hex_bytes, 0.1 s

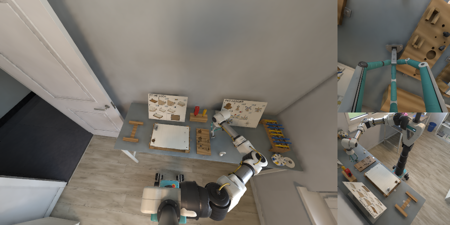R 446 1062 506, 0 100 0, -98 0 17, 13, tips 0 -14 199, 13 8 199, -8 4 197. Base. Camera 1984, 0 82 57, 100 1 0

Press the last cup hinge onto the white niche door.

801805798800800800FFF800800800800800800800800800800800800
